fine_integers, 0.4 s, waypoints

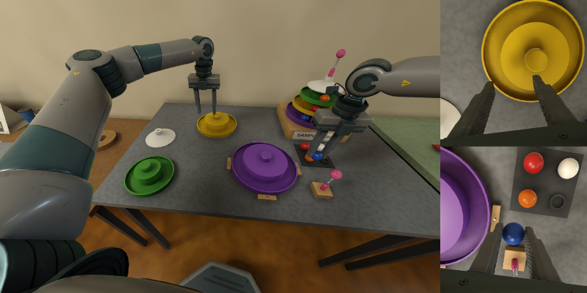R 568 -218 944, 1 0 -100, 16 -99 1, 34. L 731 249 952, 0 0 -100, 16 -99 0, 62. Camera 136 21 1324, 69 19 -69, 26 -97 0
56845,-21767,94392,31267,2520,199,3441,73091,24889,95249,31284,2448,-32,6201

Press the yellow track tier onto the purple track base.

49241,-13066,94634,31311,2530,106,2953,76033,21464,96381,31371,2455,49,6201
